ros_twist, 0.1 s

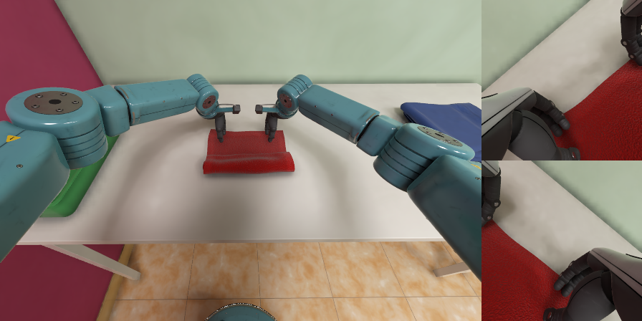R 682 -104 826, -16 9 -98, 99 0 -16, 29, tips 15 26 124, 21 69 125, 4 70 126. L 679 67 827, -16 -8 -98, -99 0 16, 28, tips 15 -25 124, 21 -69 125, 4 -69 125. Base. Head 0 50. Camera 172 0 1291, 64 0 -77, 0 -100 0

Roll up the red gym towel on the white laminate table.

right_twist: {linear: {x: -0.040, y: -0.001, z: 0.018}, angular: {x: 0.01, y: 0.38, z: 0.00}}
right_gripper: {position: 0.029}
right_thumb: {thumb_x: 0.000, thumb_y: 0.000, thumb_z: 0.000}
right_index: {index_x: 0.000, index_y: 0.000, index_z: 0.000}
right_middle: {middle_x: 0.000, middle_y: 0.000, middle_z: 0.000}
left_twist: {linear: {x: -0.055, y: -0.001, z: 0.020}, angular: {x: -0.04, y: 0.38, z: 0.01}}
left_gripper: {position: 0.029}
left_thumb: {thumb_x: 0.000, thumb_y: 0.000, thumb_z: 0.000}
left_index: {index_x: 0.000, index_y: 0.000, index_z: 0.000}
left_middle: {middle_x: 0.000, middle_y: 0.000, middle_z: 0.000}
cmd_vel: {linear: {x: 0.000, y: 0.000}, angular: {z: 0.00}}
head: {pan: 0.00, tilt: 0.00}
